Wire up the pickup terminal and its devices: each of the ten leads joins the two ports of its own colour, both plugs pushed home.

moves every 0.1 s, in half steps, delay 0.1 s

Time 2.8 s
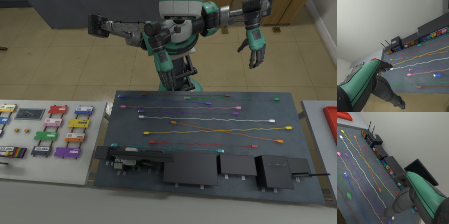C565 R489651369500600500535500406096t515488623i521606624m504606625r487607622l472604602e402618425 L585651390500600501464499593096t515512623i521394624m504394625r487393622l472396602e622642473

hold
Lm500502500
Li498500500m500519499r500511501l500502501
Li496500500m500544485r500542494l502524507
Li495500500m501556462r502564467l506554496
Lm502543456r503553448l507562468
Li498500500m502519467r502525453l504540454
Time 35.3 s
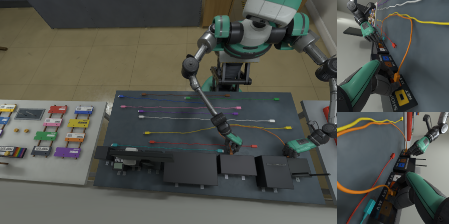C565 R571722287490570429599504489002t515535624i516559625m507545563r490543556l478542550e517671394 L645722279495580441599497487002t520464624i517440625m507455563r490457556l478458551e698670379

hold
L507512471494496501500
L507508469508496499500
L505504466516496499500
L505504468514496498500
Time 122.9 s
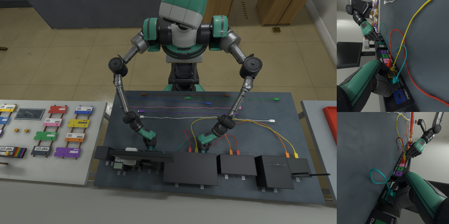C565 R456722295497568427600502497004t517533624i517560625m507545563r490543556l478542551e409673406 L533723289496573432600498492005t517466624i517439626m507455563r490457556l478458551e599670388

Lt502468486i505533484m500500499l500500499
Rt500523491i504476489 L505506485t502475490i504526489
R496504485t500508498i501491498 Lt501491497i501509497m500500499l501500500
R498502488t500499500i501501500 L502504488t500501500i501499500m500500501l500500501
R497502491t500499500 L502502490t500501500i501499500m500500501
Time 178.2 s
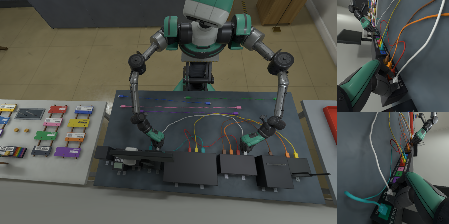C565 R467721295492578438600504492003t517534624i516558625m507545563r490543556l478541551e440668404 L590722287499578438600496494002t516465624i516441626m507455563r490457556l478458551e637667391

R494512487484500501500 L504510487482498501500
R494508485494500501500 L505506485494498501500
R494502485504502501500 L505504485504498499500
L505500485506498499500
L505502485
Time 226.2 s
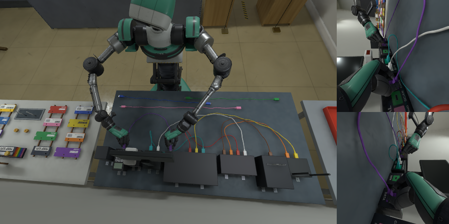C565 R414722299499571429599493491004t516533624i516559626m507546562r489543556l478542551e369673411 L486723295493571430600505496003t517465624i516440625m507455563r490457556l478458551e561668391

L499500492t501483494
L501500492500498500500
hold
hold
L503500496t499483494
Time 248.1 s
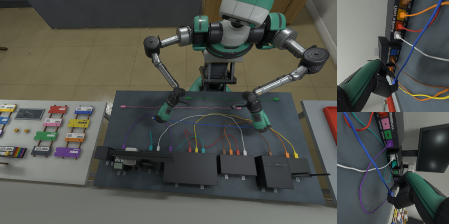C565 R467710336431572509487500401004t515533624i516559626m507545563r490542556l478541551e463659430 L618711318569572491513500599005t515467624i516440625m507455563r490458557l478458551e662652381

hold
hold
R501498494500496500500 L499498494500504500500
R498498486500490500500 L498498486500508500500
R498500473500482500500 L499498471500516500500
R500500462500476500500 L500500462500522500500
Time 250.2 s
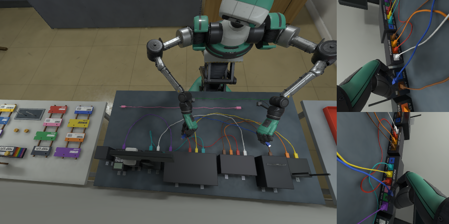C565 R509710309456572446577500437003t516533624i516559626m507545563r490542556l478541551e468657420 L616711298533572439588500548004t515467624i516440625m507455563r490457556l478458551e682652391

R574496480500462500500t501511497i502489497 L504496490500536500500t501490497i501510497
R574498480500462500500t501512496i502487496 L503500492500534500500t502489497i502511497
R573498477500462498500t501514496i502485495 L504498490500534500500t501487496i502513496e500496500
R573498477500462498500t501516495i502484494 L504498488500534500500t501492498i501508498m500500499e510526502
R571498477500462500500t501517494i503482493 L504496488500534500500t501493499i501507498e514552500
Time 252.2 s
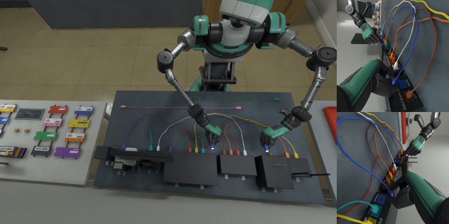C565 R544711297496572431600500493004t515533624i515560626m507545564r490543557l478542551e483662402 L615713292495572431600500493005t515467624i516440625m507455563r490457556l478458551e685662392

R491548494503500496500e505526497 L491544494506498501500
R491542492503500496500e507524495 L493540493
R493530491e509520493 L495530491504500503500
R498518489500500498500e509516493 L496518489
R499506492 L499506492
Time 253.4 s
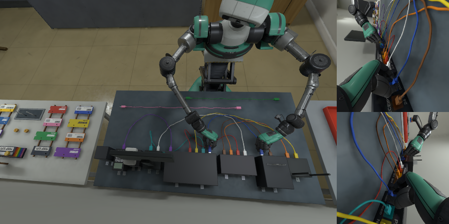C565 R542722294498573432600497493004t515533624i515560626m507545564r490543557l478542551e485670400 L613723289494575434600502494005t515467624i516440625m507455563r490457556l478458551e679669388

L502498498
R501500496 L501498496
R501498494 L499500494
R501498492 L499500494
R499498492 L499498494498500502500
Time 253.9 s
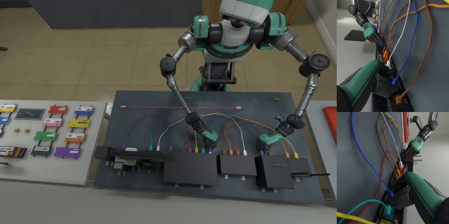C565 R543722293499573432600497494004t515533624i515560626m507545564r490543557l478542551e486671399 L613723288495575434600502494005t515467624i516440625m507455563r490457556l478458551e679669388

R499500494 L499498494
R499498494t500509497i502490496 L501498492
R499500494t499511497i502488496 L501500494
Rt499513496i502487495m500500499r500500499 Lt500492498i501507498
Rt499515495i502486495 Lt500490497i501509497
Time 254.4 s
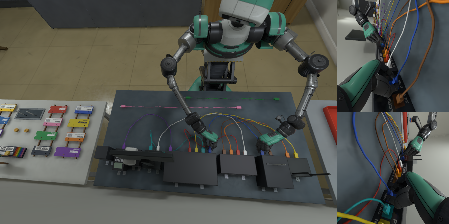C565 R543722292499573432600497494004t516533624i516559626m507545564r490543557l478542551e487671398 L613723287494574434600503494004t516467624i516440625m507455563r490457556l478458551e678670387

Rt500516494i503484494 Lt500488497i501511497
Rt500518494i503483494 Lt500487496i502513496
Lt500485495i502514495
Rt500517494 Lt500485495i503516494
R499500496500500502500t500520492i503479491 L501502496t500482493i503519492
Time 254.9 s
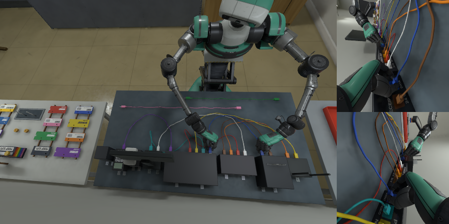C565 R543722292499573432600497494003t516534624i516559626m507545563r490543556l478541551e487671398 L613723287494574434600503494003t516466624i516440625m507455563r490457556l478458551e678670387

R497500491499500504500t502530487i506470485 L501502492501498496500t502472488i505527487
R496500489501500506500t502531486i506469484 L502502488501498494500t502471487i505528486
R494500485505500505500 L503502484505500493500i506529486
R493498481509500506500i506469484 L503500482509500493500t502471487
R495498481514500502500 L501498482513500496500
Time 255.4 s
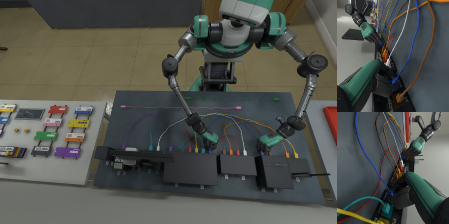C565 R542722291497575434600500495002t516534624i516559626m507545563r490543556l478541551e489671397 L613723286497576436600499494002t516465624i516441625m507455563r490457556l478458551e676669386

R495498483514502500500 L503498482512498498500
R494504485500502500500 L503506484500498500500
R494510487484502501500 L504510487484498499500e513502506
R494514489477502502500 L504512487478500500500e520506511
R494510487481502503500 L504510488482500501500
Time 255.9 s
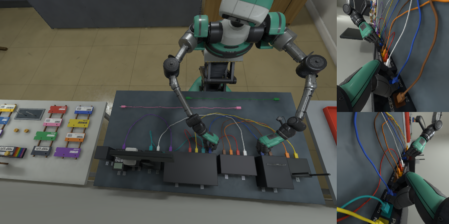C565 R542722290496575434600501495002t517535624i517559626m507545563r490543556l478541551e491670396 L613723285498576435600498494002t516465624i516441625m507455563r490457556l478458551e674669385

R494506487494500501500 L504508488494498501500
R494500487504500501500 L504502488504498499500
L502502488506498499500
R496502489502502500500
hold
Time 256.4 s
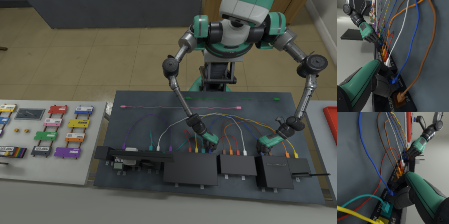C565 R542722290496573432600502495002t517535624i517559626m507545563r490543556l478541551e490671397 L613723285498575433600498494002t516465624i516441625m507455563r490457556l478458551e675669385

L504504490500500500500
hold
hold
R496502489 L502504488
R494504487 L502504486
R494504485
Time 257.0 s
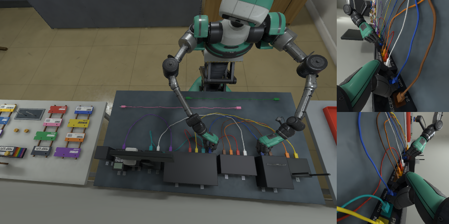C565 R542722290496573432600501495002t517535624i517559626m507545563r490543556l478541551e490671397 L613723285497575434600498494002t516465624i516441625m507455563r490457556l478458551e675669385

L503504484
hold
Rt500523491i504475489 Lt500478491i504522490
R496504487t500508497i501491497 L502504486t500492498i501508498
R496502489t500499500i500501500 L502504488t500501500i499500500
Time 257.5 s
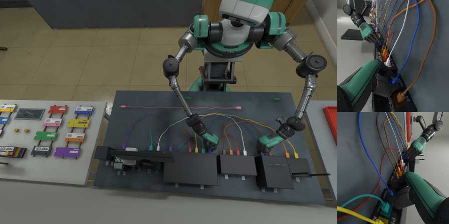C565 R542722289496573432600501495002t517534624i516559626m507545563r490543556l478541551e490671396 L613723285497575434600498493003t516465624i517441625m507455563r490457556l478458551e674669385

R497502493t500499500 L501504494t499501500i497499500
R498502498t500498500i500502500 L502504498t499502500i499499500
R502500502t500498500i500501500 L501500504t499502500i500498500
R501496506t500495500i500504499m500500502r500499501l500499501 Lt499503500
R501496504t499495500i499504499r500497503l501498503 L499498504i500498499
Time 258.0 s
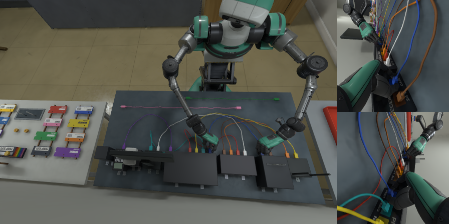C565 R542722289495573432600502495006t517532624i516562626m507545563r490543556l478541551e490671397 L613723284497575434600498494007t516468624i516437625m507455563r490457556l478458551e675669385

Rt498497500m500499507r500498506l500498505 L499498504
R499496504m500500506r500499504 L499496506t500502500i499500500m500500502r500501502l500501502
R500490510t498499501m500500504r500500503e491484505 L501488508i499499500m500500506r500502506l500501503
R501478520m500500502r500500502l501500502 L501478520t499502500r500501505l501503504
R503466531t500498500i500501500m499500502r500500502 L501466531t499503500i500498500m500501504r500501503l501501505
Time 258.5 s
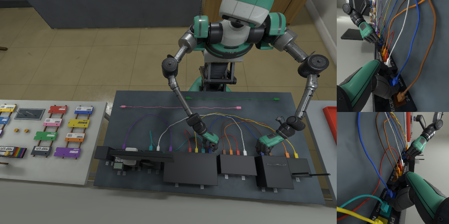C565 R542721290495573432600502494012t515528624i515566625m507544569r490540561l478539556e488669397 L613722285498575434600498494011t516471624i515435625m507455565r490458558l478459553e676668386

R503456541r500500502l501500502 L503456541m499502505r500500502l500500503
R503452545m500500502r500500502 L503452545r500500502l500500503e537458524
R502460539m500500502r500500502l500500502 L502460539i500499500r500500502
R501474529m500500502r500500502 L501472529m500500502r500500502l500500502
R500484512m500500502 L500486514m500499502r500500502l500500502
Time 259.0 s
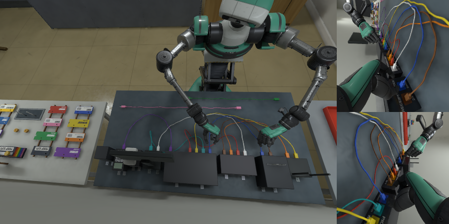C565 R543711300495573432600502494014t515526624i515567625m506544572r490540564l479539558e481662403 L614712295498574433600498494014t515474624i515433625m506458572r490459563l479461558e685660392

R499494504 Lr500500502
hold
Rm500500501 Lr500501501
hold
B498494500
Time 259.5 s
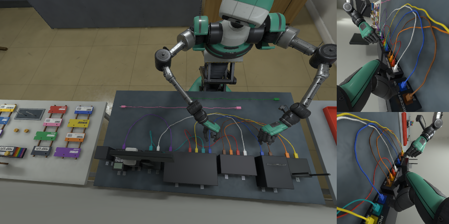C565 R543709301495573432600502494014t515526624i515567625m506544574r490540566l478539559e480661404 L614711296498575434600498494014t515474624i515433625m506457574r490459566l478461560e686658393

B493485500
R498500502 B488474500
B483464499
B480456499
B478452499
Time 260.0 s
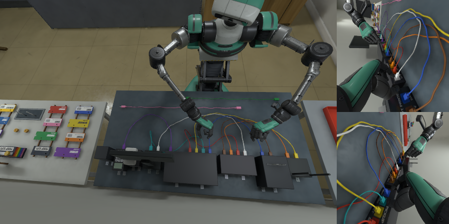C565 R532709307495573432600502494014t515526624i515567625m506544574r490540566l478539559e471661409 L603711302497575434600498494014t515474624i515433625m506457574r490460566l478461560e677659397

B478451499
B478452499
B480455499
B483461499
L502500500 B486470499
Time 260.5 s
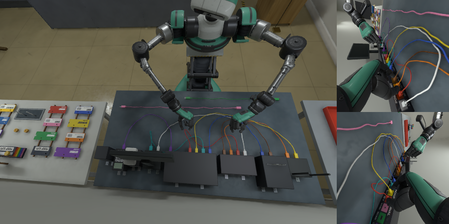C565 R507709320495573432600501494014t515526624i515567625m506544574r490540566l478539559e446661422 L578710315497575434600498494014t515474624i515433625m506457574r490460566l478461560e653658410

B491480500
B496491500
hold
hold
R505500505500504500500 L511500506500496500500 B500499500
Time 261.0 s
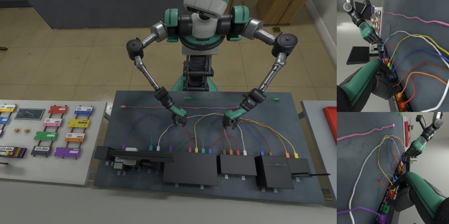C565 R500710324495573432600501494014t515526624i515567625m506544574r490540566l478539559e437661427 L571711318497575434600498494014t515474624i515433625m506457574r490460566l478461560e644658414

R502498514500510500500 L516498515500490500500
R504498527500518500500 L528496525498482500500
R513498534500526500500 L543498533498476500500
R520500542500530502500e491466515 L559500538500470500500
R521500544500532500500e492492511 L564502541500466500500e543476548
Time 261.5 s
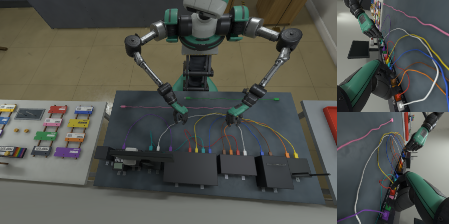C565 R501710329485573434598502480014t515526624i515567625m506544574r490540566l478539559e436655429 L579710324507574433600498508014t515474624i515432625m506457574r490460566l478461560e649654419

R517502545500536500500 L566500545500464500500e546500554
R517500547500540500500 L567500547500462500500e547516558
R520498550498542500500 L573500546500460500500e545520560
R522496550498542500500 L576498545498458500500e539520559
R520500550498540500500 L575502547498458500500e533522556
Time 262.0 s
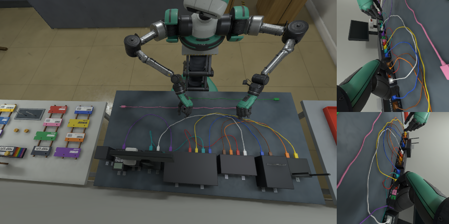C565 R506710342464573442586502449014t515526624i515567625m506544574r490540566l478539559e435655430 L597711336528574439592498539014t515474624i515433625m506457574r490460566l478461560e660654433

R519498548498540500500 L573500546498460500500
R518504550500540500500 L571504546500460500500
R520506550500540500500 L573506546500460500500
R521506548500540500500 L573508546500460498500
R518510550502542500500 L575510547500460498500
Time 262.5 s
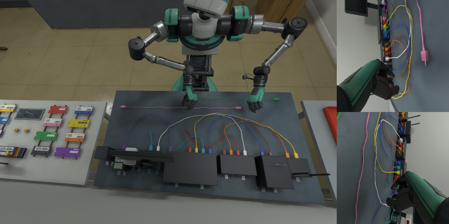C565 R510710355446572457563500422014t515526624i515567625m506544574r490540566l478539559e441656424 L617712348548573451572499569014t515474624i515433625m506457574r490460566l478461560e668660448

R518512550502542500500e555498462 L574510544500460500500
R518512550500540502500e561490463 L574512544498460500500
R519510548500540502500e562496466 L575512547498460498500
R517512547502540502500e560508469 L575512547500460498500
R517512547502540500500e561504474 L576512545500460500500
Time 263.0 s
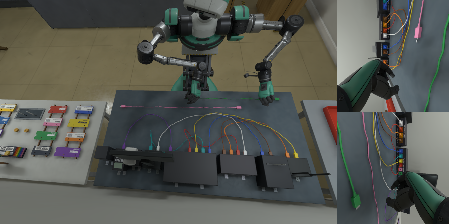C565 R514713368434572478531500405014t515526624i515567625m506544574r490540566l478539559e455656415 L637714361562572470543500590014t515474624i515433625m506457574r490460566l478461560e671665461

R516512549500540500500e562484478 L574512544500460500500
R515510545500538500500e562478482 L568510542500464500500
R514508539500532502500e553482486 L561508536500468498500
R510508528502524502500e540488490 L546506528500476498500
R505504519500516500500e525488496 L531504519500484500500
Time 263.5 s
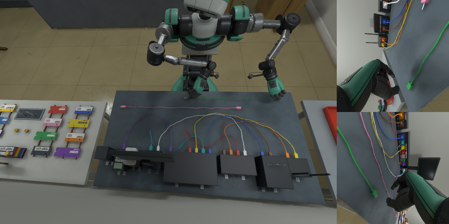C565 R518716380431572500500500400014t515526624i515567625m506544574r490540566l478539559e470654409 L655717372569572491513500599014t515474624i515433625m506457574r490460566l478461560e672669470

R502502511500510500500e512492498 L516504511500490500500
hold
hold
hold
hold
R500506500 L500504500
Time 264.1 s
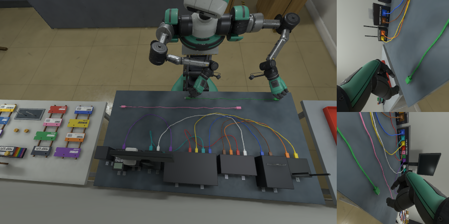C565 R518716382431572504494500400014t515526624i515567625m506544574r490540566l478539559e473652409 L658718374569572495507500600014t515474624i515433625m506457574r490460566l478461560e672669472

R498514500e508496499 L502512500
R498528500e510486500 L504524501
R498536498500502500500e511498498 L504534501
R498542498e511514496 L504540503
R498544500 L502540502
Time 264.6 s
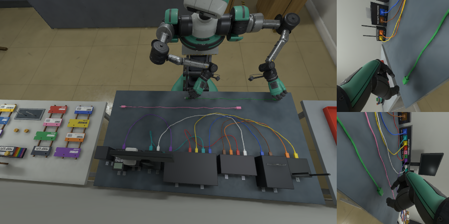C565 R518721382431572504494500400014t515526624i515567625m506544574r490540566l478539559e475652408 L659722374569572495507500600014t515474624i515433625m506457574r490460566l478461560e672669471

R498538500 L502534500
R500528500 L500528500
R500518500 L500518500
R500512500 L500512502
hold
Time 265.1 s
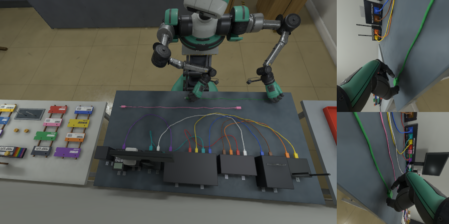C565 R518730382431572505493500400014t515526624i515567625m506544574r490540566l478539559e477656407 L659731374569572495507500600014t515474624i515433625m506457574r490460566l478461560e672669469

Rt500501500
Rt501507499i501494499m500500498r500500499l501500499
Rt502514497i502488497m500500497r500500497l501500497 Lt501496500i500503500
Rt502516496i502484496m500500497
Rt502513496i502486496m500500497r500500497 Li500504500
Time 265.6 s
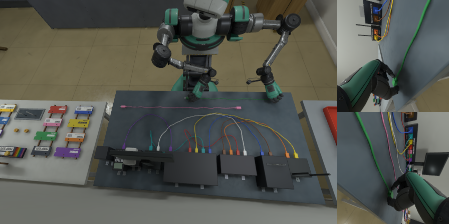C565 R518731382431572505493500400007t515531623i515564624m506544573r490540565l479539558e477657407 L659731374569572495507500600014t514473624i515433625m506457574r490460566l478461560e672669469

R500502502m500500497r500500497l501500498 Lt501497500i500504500
Rt501510497i502488496m500500497l501501498 Lt500497500i500504500
Rt501510497m500500497r500500497l500501498 Li500504500
Rt501511497i502487496m500500497r500500497l500500498 Lt500497500i500504500
Rm500500497l500500498 Lt500497500i500504500
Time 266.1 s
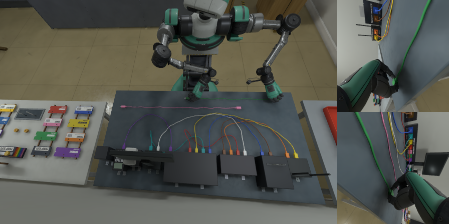C565 R518731382431572505493500400002t515535623i516561624m507544568r490540560l479540555e477657407 L659731374569572495507500600007t514469624i515438625m506457574r490460566l478461560e672669469

Lt500501500i500501500
Rm500500497r500501498l500501498 Lt501495499i501506498m500500499r500500499l501500499
Lt502489497i502512496m500500497r500500497l501500497
hold
Ri502486496m500501499r499501499l500501499 Lt501492498i501507498m500500497r500500497
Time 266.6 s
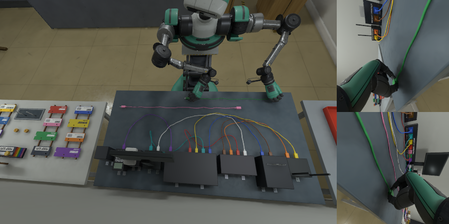C565 R518731382431572505493500400002t515535623i516561624m507544564r490541557l478541552e477657407 L659731374569572495507500600004t515467624i516441625m506456573r490460564l479461558e672669469

Li501506498m500500497r500500497l501500497
Lm500500497
Rt501513496r500502499 Lm500500497r500500497
Lm500500497r500500497l500500498
hold
Lm500500497r500499498l500499498
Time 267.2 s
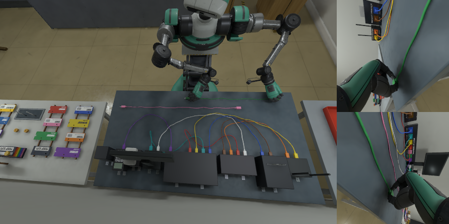C565 R518731382431572504493500400002t515535623i516561625m507545563r490543556l478541551e477657407 L659731374569572495507500600004t515467624i516441625m506456568r490460560l479461554e672669469

L500502498
hold
Lt501491498i501507498m500499498r499499499l500499499
Lt502490497i502509497
Lt502488496i502510497m500499498
Lt502485495i502513496r500499499l500499499
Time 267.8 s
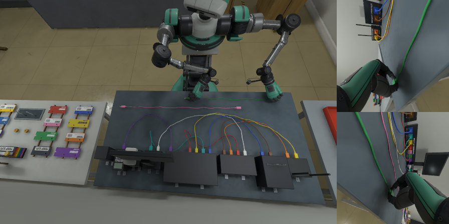C565 R518731382431572504493500400002t515535623i516561625m507545563r490543556l478541551e477657407 L659731374569572495507500600005t515467624i516441625m506455564r490459557l479459552e672669469

R498496502 L500496500t502484495i502514495
R498488502 L500486500t502484494i502515494r500499499
R500472500t501510497i502487496 L502472500t502486496i502513496r500498499
R500460500t501505499i501493498 L500460500t501492498i501508498
R500446502t501503499i501494498e491468507 L500448502t501494498i501506498r500499500
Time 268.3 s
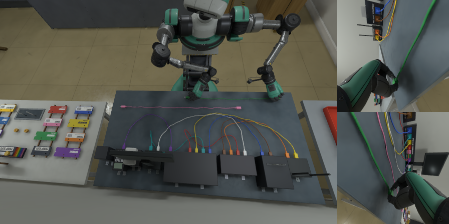C565 R518727382431572505493500400003t515535623i516561625m507545563r490543556l478541551e476655408 L659728374569572495507500600004t515466624i516441625m506455563r490457556l478458551e672669470

R500440500t501504499e496450510 L500440502
R500442500i501495499r500500501l500500501e500442512 L500442502
R500448500t501506499m500500501e498452512 L500450500t501493498
R500460500e500464510 L502462500
R500474500e501472508 L500474500
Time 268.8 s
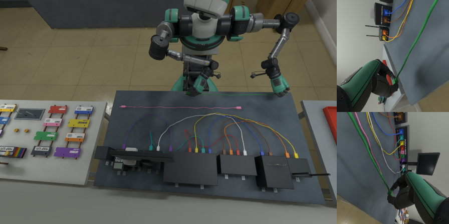C565 R518713382431572505493500400004t515534624i516561625m507545563r490543557l478542551e475644410 L659714374569572495507500600005t515467624i516441625m506455563r490457556l478458551e672670473

R500486500t500506498i501493498 L500486500
hold
hold
hold
hold
hold
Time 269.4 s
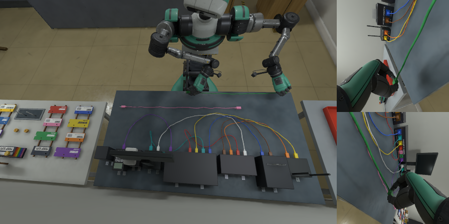C565 R518711382431572505493500400004t515534624i516561625m507545564r490543557l478542552e476641411 L659712374569572495507500600005t515467624i516441625m506455563r490457556l478458551e672669473

B501498500
B504489500
B508476500
R492500499 B513463500
B516452499
B519444499
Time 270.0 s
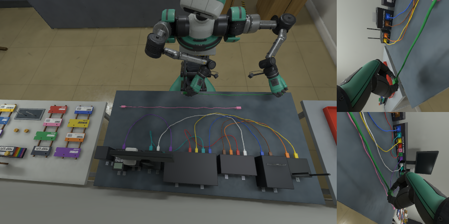C565 R510711380430572505493500400004t515534624i516561625m507545564r490543557l478542552e467641409 L652712372569573495507501600005t515467624i516441625m506455563r490457556l478458551e663669471

B521439499
B522438500
B521439500
B520442499
B518448499
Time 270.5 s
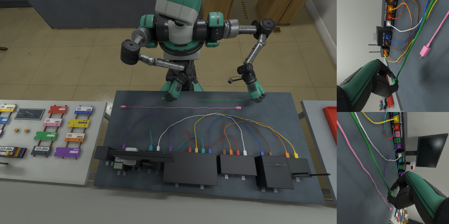C565 R478711371431572505493500400004t515534624i516561625m507545564r490543557l478542552e435641401 L619712363569572495507500600005t515467624i516441625m506455563r490457556l478458551e632669462

B514458499
B510469500
B506482500
hold
hold
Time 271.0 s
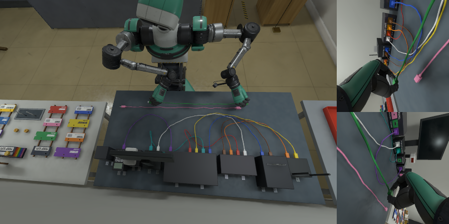C565 R456711366431572505493500400004t515534624i516561625m507545564r490543557l478542552e415641395 L598711357569572495508500600005t515467624i516441625m506455563r490457556l478458551e612669457

hold
hold
hold
hold
hold
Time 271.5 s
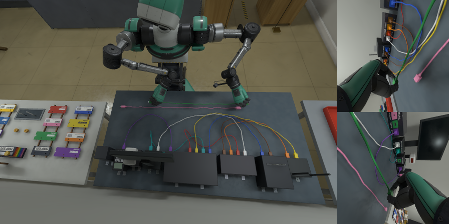C565 R457711366431572505493500400004t515534624i516561625m507545564r490543557l478542552e415641395 L599712357569572494508500600005t515467624i516441625m506455563r490457556l478458551e612669457

hold
hold
hold
R496500489500498500500 L494498489500502500500
R490498476500494500500 L490498476500506500500
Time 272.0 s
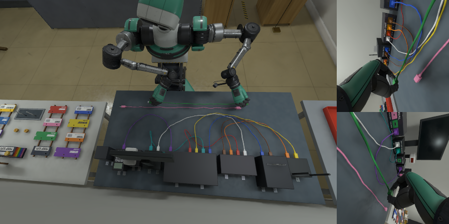C565 R457711366431572505493500400004t515534624i516561625m507545564r490543557l478542552e415641395 L599712357569572494508500600005t515467624i516441625m506455563r490457556l478458551e612669457

R481498456500488500500e486482510 L481500456500512500500
R474500439500484500500e474482512 L472500439500516500500
R467500420500480500500t501507498i501492498e468492511 L464498421500520500500
R462500409500478500500t501509498i501491497e460502510 L458498410500522500500t500491498i501508498
R459498404498476500500t501511497i501489496m500500499r500500499l501500499e460502512 L457500404500524500500t500489497i502510497
